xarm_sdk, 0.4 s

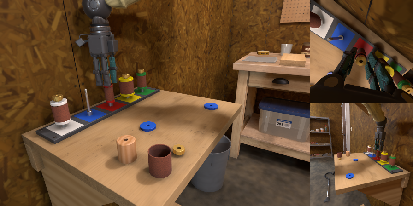R 928 -421 991, 1 0 -100, -11 -99 0, 35. Base. Camera 631 208 1165, 19 -91 -37, -98 -19 -4
arm.set_servo_cartesian([927.9, -421.1, 990.8, 180.0, -0.4, -6.4])
arm.set_gripper_position(265)
base.move(0.0, 0.0, 0.0)

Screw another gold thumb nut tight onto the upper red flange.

arm.set_servo_cartesian([927.3, -419.2, 990.8, 179.6, -0.4, 43.6])
base.move(-0.1, 0.0, 0.0)
